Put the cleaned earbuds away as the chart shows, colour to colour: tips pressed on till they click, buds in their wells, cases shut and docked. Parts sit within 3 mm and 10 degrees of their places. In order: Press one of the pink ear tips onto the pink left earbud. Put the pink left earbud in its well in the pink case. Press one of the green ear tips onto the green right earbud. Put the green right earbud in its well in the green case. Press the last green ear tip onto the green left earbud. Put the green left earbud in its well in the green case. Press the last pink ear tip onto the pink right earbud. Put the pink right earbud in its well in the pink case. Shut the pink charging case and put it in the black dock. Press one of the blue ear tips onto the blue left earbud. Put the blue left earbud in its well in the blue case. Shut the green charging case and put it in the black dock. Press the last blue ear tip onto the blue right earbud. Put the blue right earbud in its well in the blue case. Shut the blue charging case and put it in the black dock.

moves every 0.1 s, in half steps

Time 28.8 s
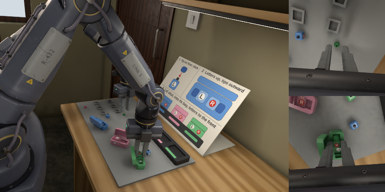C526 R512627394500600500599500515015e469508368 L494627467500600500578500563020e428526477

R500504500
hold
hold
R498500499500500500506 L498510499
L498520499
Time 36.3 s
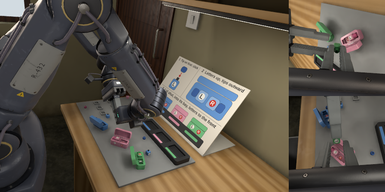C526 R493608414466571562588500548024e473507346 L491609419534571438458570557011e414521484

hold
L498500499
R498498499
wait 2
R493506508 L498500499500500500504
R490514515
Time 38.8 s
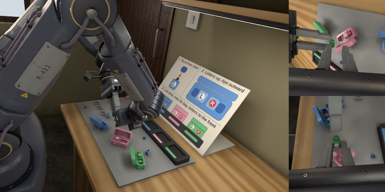C526 R493612416467572561585495553015e475509347 L487609425533573440459568561020e411520485

R515504476506452453500 L439524574530516503500
R520504472505430437500 L426534589543520505500
R525502471506418432500 L417540596546524507500
R526504469503412433500 L415538599547528510500
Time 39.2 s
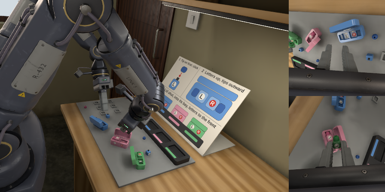C526 R497613410473583548540464584015e473508346 L473616443522588459468547582020e403513481

R527504467501408436500 L412540602548530513500
R527502467498404442500 L412538602547530515500
R526502466496402445500 L412538602546530516500
R527502467494400449500 L417534600543530517500
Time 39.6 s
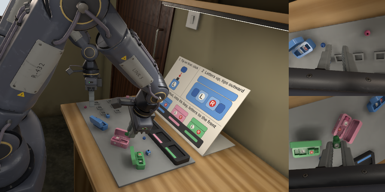C526 R503614404483593531462464585015e472507345 L455624464507599486484515598020e398508477

R526502466491396454500 L433526580535526515500
R526500466487398461500 L456516551524516511500
R526500466484396466500 L477508526512508507500
R526500469484396471500 Le502504505
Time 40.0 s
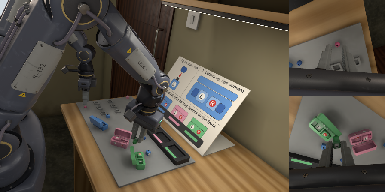C526 R509614397492599513408488536015e472507344 L447627474500600499494501600020e398507475

R525504468481402476500
R520508472482418483500
R512518482488444489500
R507526492494472494500
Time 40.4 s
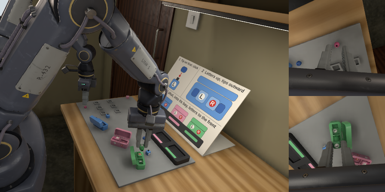C526 R513617392500600501401500487015e474508346 L447627474500600499494501600020e398508476

R499520497
hold
R498498499
hold
R499500497
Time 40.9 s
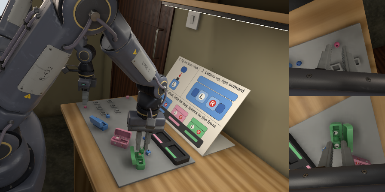C526 R513619392500600500401500485015e475509347 L447627474500600499494501600020e398508476

R500510491
R502520485
R501528487
R498532495
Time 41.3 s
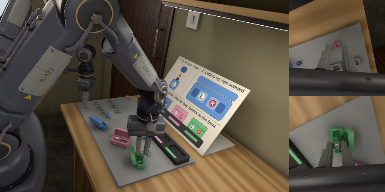C526 R513623390500600500401500485015e476510347 L447627474500600499494501600020e398508476

R498526499
R498518499
R498512499
R498510499
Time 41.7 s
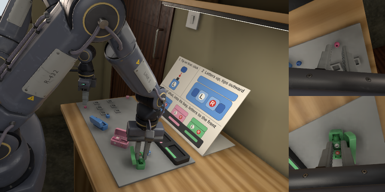C526 R513627390500600500401500485015e479511349 L447627474500600499494501600020e398508476

hold
hold
hold
R498498499500500500506 L498510499
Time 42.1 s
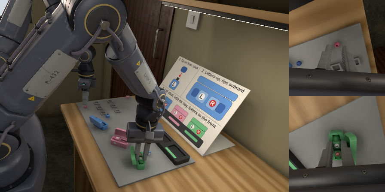C526 R513628390500600500401500485015e479512349 L447627474500600499494501600020e398508476

L498522499
L498526499
L498522499
L498514499
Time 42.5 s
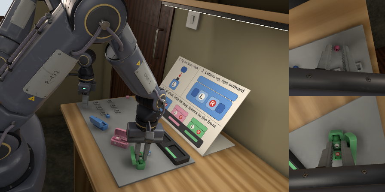C526 R513628390500600500401500485015e479512349 L447632474500600499494501600020e402510477

R498500499500500500510 L498506499502500501496
R498500499500500500504
R500498500500500500496 L500500500
R500498500 L500500500501500498496
